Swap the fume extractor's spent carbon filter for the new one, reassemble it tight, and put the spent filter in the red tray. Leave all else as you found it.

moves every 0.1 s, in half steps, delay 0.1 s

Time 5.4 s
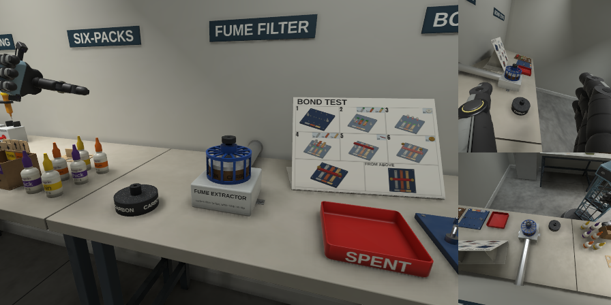C518 R381505416593508465468472410153t500408676i530590678m500590678r470590678e292390413

hold
Ri500503499r500503499
Ri500513494r500513494
Ri500520490r500520490
Ri500528482r500528482
Ri500522485r500522485
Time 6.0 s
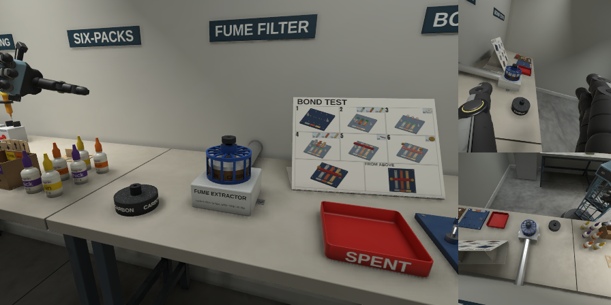C518 R381505416593508464468472410153t500408676i530605672m500590678r470605672e292390413

Ri500515489r500515489
Ri500508494r500508494
hold
hold
R507500499510504498500t500504500m500497500
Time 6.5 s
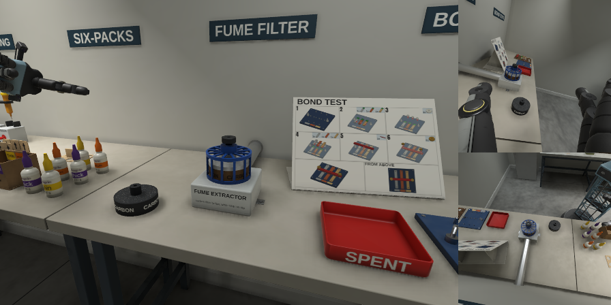C518 R381505416593508464468472410153t500407676i530624658m500590678r470624658e292390413

R518500499527512494500t500507500m500493500
R534502497549522487500t500510500m500490500
R547504496568530479500t500511500m500489500
R556504496577536474500t500510499m500490499
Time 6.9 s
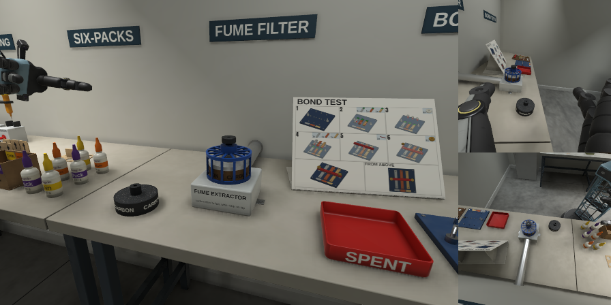C518 R384506415590510458459491409146t500414676i530624658m500583679r470624658e294390414

R561504496580540471500t500508499m500489499
R558504497579542469500t500507499m500489499
R559506495578544466500t500506500m500489500
R559506495575546463500t500507500m500489500
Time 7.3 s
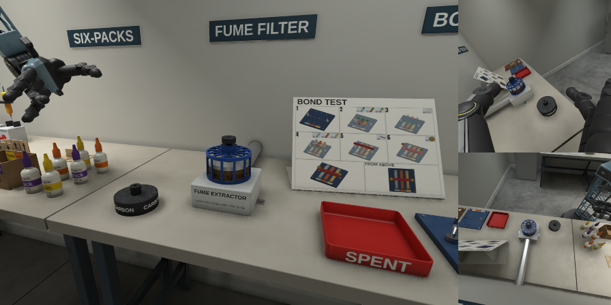C518 R396507414579520443441548435122t500425676i530624658m500569678r470624658e302391414

R561508496574548460500t500507500m500489500
R559508495570550459500t500508500m500488500
R558508497567552457500t500509500m500488500
R559508495565554456500t500509500m500488500e535520509
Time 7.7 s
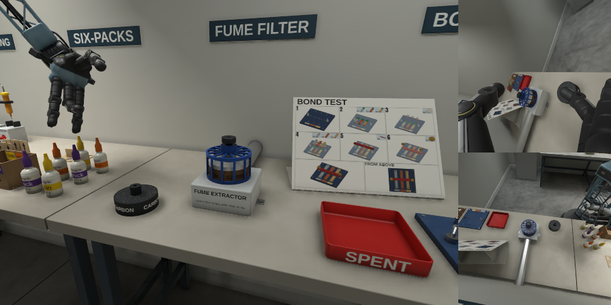C518 R408509413565533431449586493102t500432676i530624658m500556678r470624658e311394415

R561510496562556453500t500509500m500488500
R560510498560558452500t500509500m500495500
R561510496557560453500t500509500m500495500
R561510494553562453500t500510500m500496500
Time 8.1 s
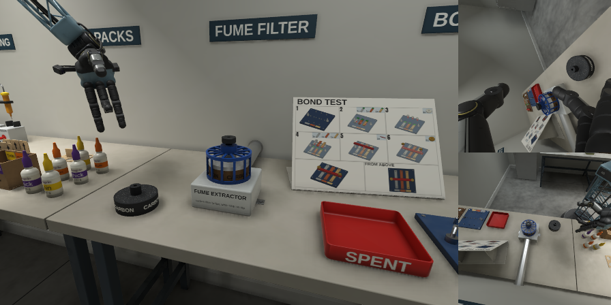C518 R420511412548546425490588547079t500441676i530624658m500544678r470624658e318398417

R560510493551564452500t500510500
R561512496549566452500t500511500
R561510496547568451500t500502500m500496500
R561510494543570451500t500510499i500498501m500483497r500498501
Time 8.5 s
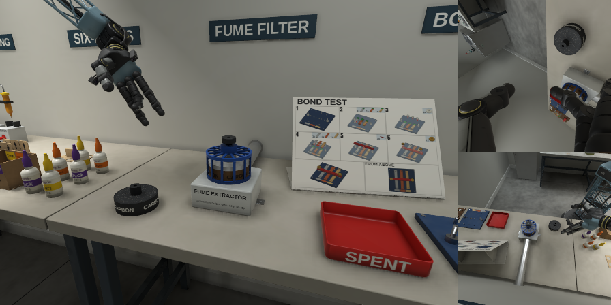C518 R432514411532559426545559567065t500452676i530624658m500540678r470624658e329404418

R561512494542572453500t500502500i500501499m500500501r500501499
R561512494540574454500t500501500m500502501
R564510493537576455500t500501500i500503497m500509501r500503497
R564512493536578457500i500505496r500505496
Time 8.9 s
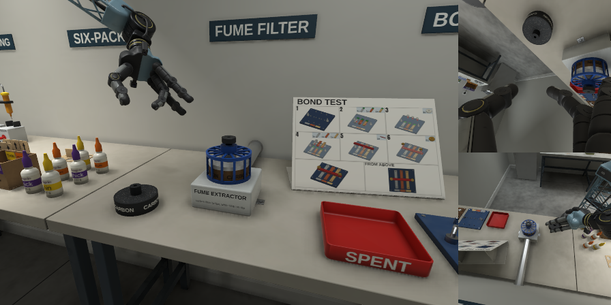C518 R445517410518572432590517541056t500457676i530621660m500535678r470621660e340410417

R565512491534578458500t500502500m500502500
R566510489531580459500e556532487
R565512491530582461500e557534485
R565512491529584463500e559530480
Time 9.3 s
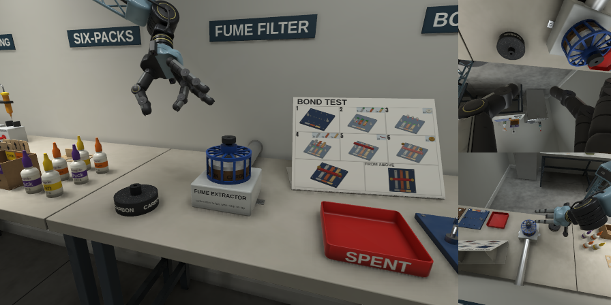C518 R458519409506582444597482485059t500458676i530623658m500539678r470623658e352417415

R566510489528586466500r500502498e561528474
R566510489527586468500e560528472
R566510487526586470500e557526470
R566512487525588472500
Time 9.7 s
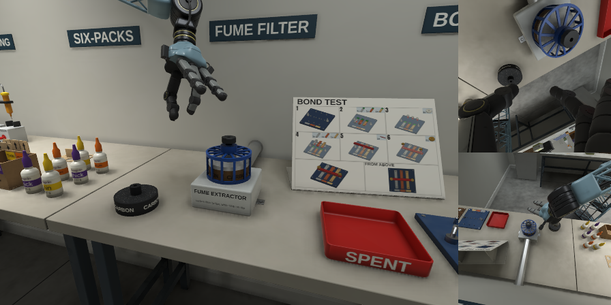C518 R472522408498591459562469428058t500458676i530624658m500539678r470623658e365424410

R567510486525590474500
R568512484523590477500
R568508484524592480500
R567508481523592482500
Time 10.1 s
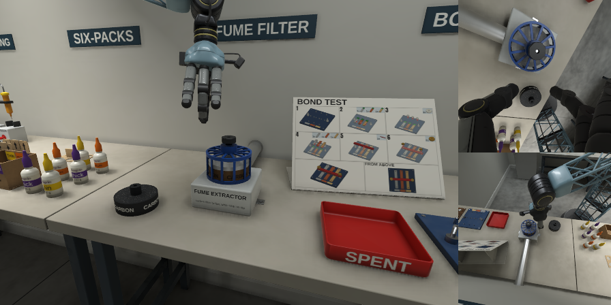C518 R485525405496597477499477403058t500458676i530624658m500539678r470623659e377430403

R567510481524590484500
R557508483523576488500
R543506486517558492500e526514476
R526502491511536494500
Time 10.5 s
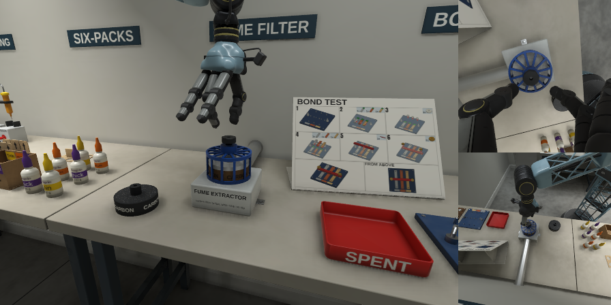C518 R499527402498600495439495421058t500458676i530624658m500539678r470623659e388434394

hold
hold
R498500499500500500500
hold
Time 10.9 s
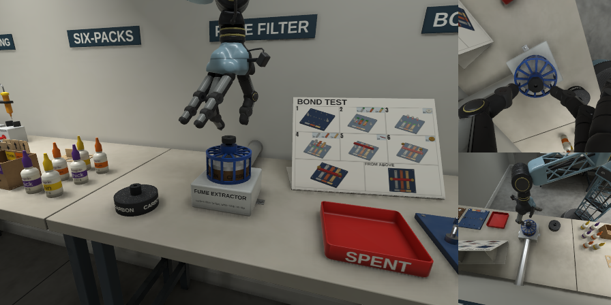C518 R502527401500600500427500432058t500458676i530624658m500539678r470623659e389435392

R500500500i500501499r500502498
R497504501500506500500t500504500m500496500
R494514504500520500500m500495499r500501499
R491522505500530500500t500511498i500498501m500483496r500499501
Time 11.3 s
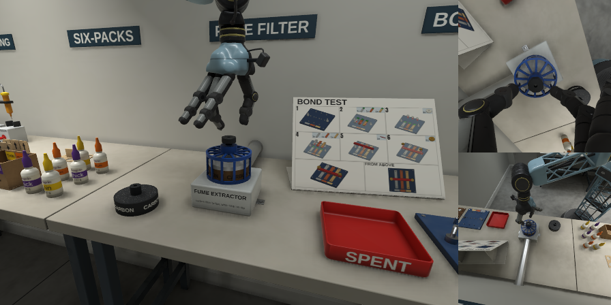C518 R502527401500600500426500433057t500458676i530623658m500539678r470622659e389435392

R489526504500536500500t500502500i500502498m500499500r500503498
R490524502500534500500t500506499i500501499m500492499r500502498
R495524502500530500500t500497501i500505496m500507502r500503497
R497522501500526500500i500505496
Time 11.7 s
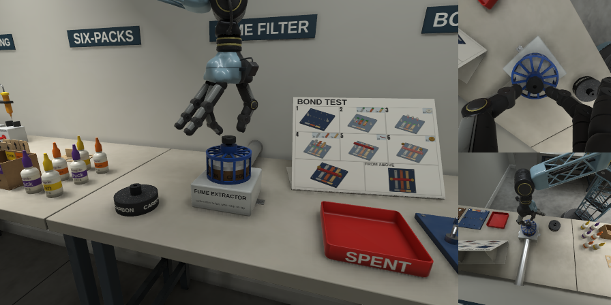C518 R500532402500600500412500453043t500465675i530620661m500531677r470623659e388437395

R498520499500524500500r500504496
R500516500500524500500
R500516500500522500500
R500514500500516500500i500502498
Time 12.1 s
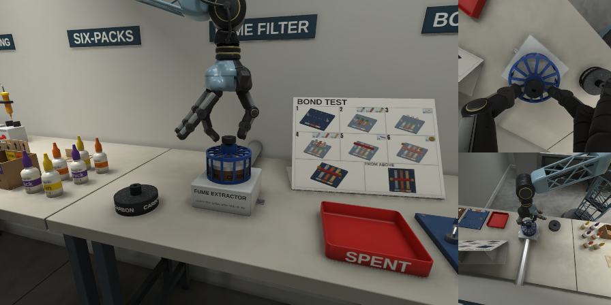C518 R500536402500600500405500470049t500463676i530623658m500535678r470622660e388440396

hold
hold
Rt500501500i500502498r500503497
Rt500504500m500496500
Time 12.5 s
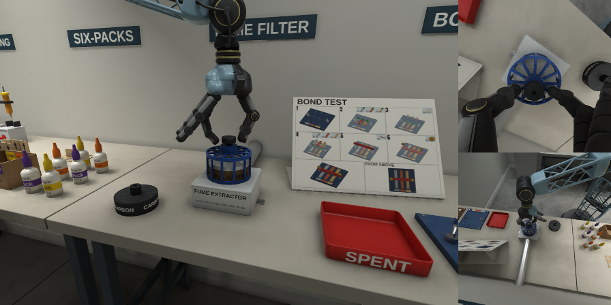C518 R500538402500600500403500477050t500462676i530623659m500535678r470622660e388441397

R500502500t500508500m500493500
Rt500510500m500490500
Rt500503499i500502498m500496499
Rt500511497i500499500m500485496r500501499
Rt500518494i500497503m500473490r500498502
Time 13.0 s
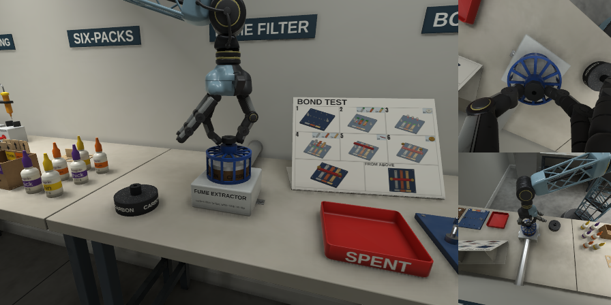C518 R500539402500600500403500477035t500470676i530622659m500527678r470621661e388441397

Rt500525491i500494505m500465485r500495504
R500498500500494500500i500493505r500493505
R500498500500464500500t500525491i500492506m500466485r500492506
R500498500500432500500t500524491m500467485r500492505e509476480
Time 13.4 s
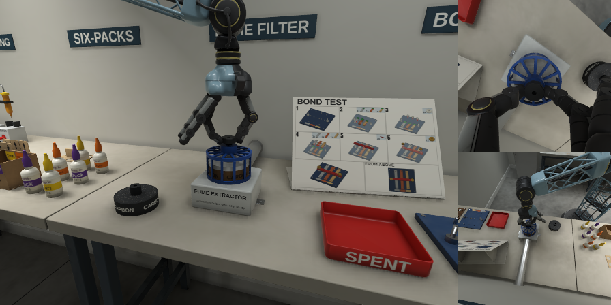C518 R500539402500600500403500475029t500472675i530616665m500524677r470615665e388441397

R500498500500414500500t500523491i500493505m500468486r500492505e515462465
R500496500500412500500t500522492i500496503m500468487
R500496500500412500500i500498501m500469487r500493504
R500498500498410499500t500521492r500494503
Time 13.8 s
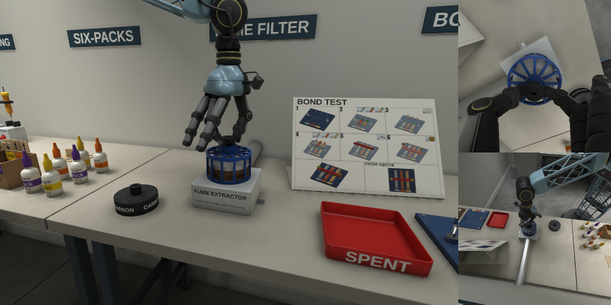C518 R500539402500600500431500428029t500472675i530608670m500524677r470606671e390435391

R500496500500410500500m500469487r500494503
R500496500500412500500t500520493r500495502
R500496500500412500500m500470488r500495502
R500496500501410498500
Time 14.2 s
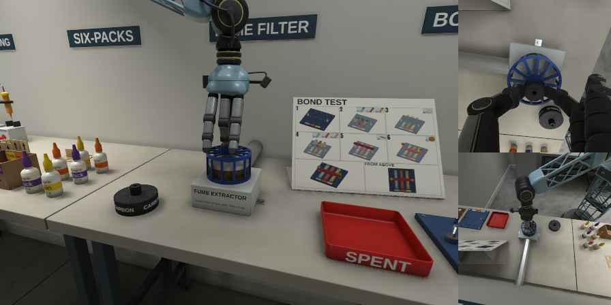C518 R500539402499600499489499401029t500473675i530603673m500525677r470600674e392432388

R500496500500410500500r500497501
R501496498500412500500
R501496498500412500500
R500496500502408501500t500519493i500505497m500471488
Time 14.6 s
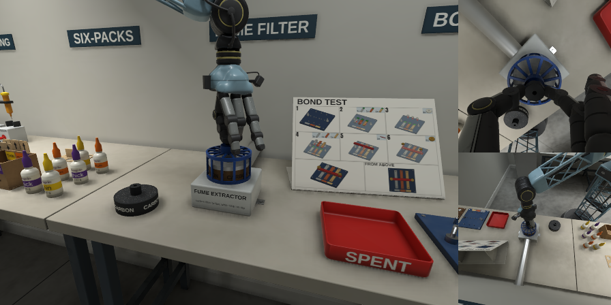C518 R500539402500600499551499414029t500473675i530603673m500525677r470595676e393429383

R500496500500408500500
R500496500500408500500m500472489
R501496498500408500500
R501496498500406500500
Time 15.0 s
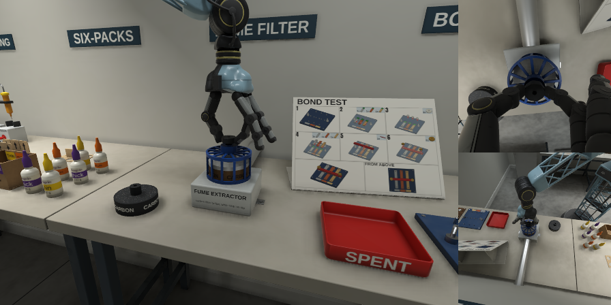C518 R500539402500600499593500464029t500473675i530607671m500525677r470595676e395427379

R501496498500406500500e508494482
R500496500500408500500
R501496498500408500500
R501496498500408500500
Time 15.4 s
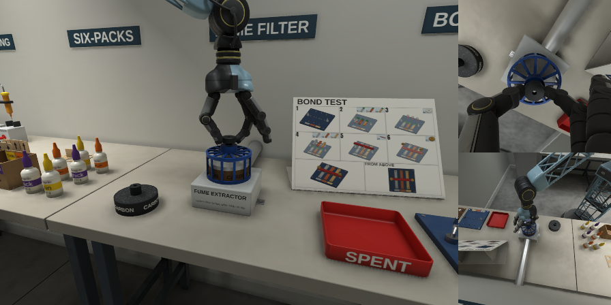C518 R500539403500600499595500531029t500472675i530608671m500525677r470595676e397425374

R501496498500408500500
R501496498500408500500
R501496498500408500500t500518494
R501496498498408499500
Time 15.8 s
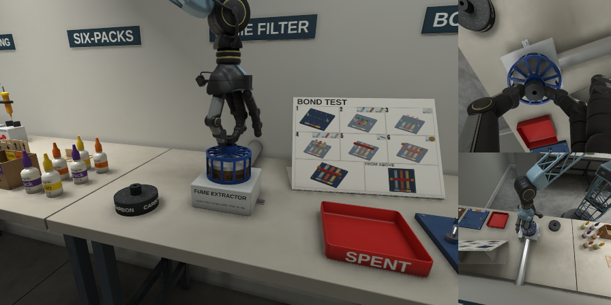C518 R500539403500600500555500584029t500472675i530608670m500525677r470595676e399424369

R501496498498408499500
R501496498499408502500
R501496498499406502500
R502496496500406500500
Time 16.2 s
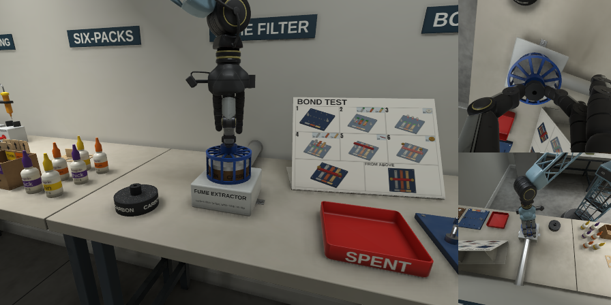C518 R500539403500600500490500600030t500472675i530608670m500525677r470595676e401424363

R499496497501408498500
R502496496500408500500t500517494m500473489e506500481
R501496498498408499500m500474489
R501496498498408499500t500516494
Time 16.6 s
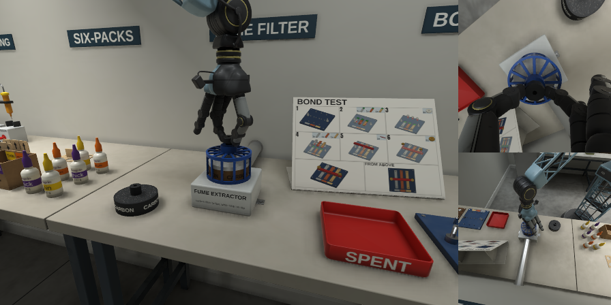C518 R500539403500600500430500571030t500473675i530608670m500525678r470595676e404424358

R500496496500408500500m500474490
R502496496500408500500
R502496496500414500500
R502496496499426497500
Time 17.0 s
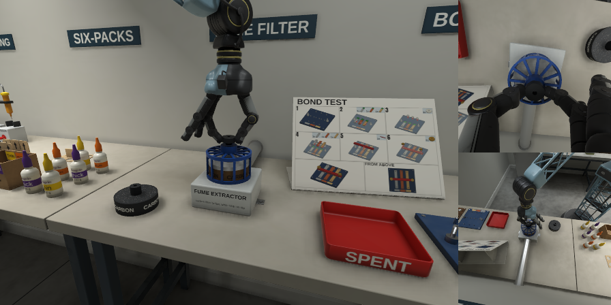C518 R500539403499600500401499512030t500473675i530608670m500525678r470595676e406425354

R502496496501436498500
R500496496500442500500e508504475
R502496496500462500500
R502496496500484500500
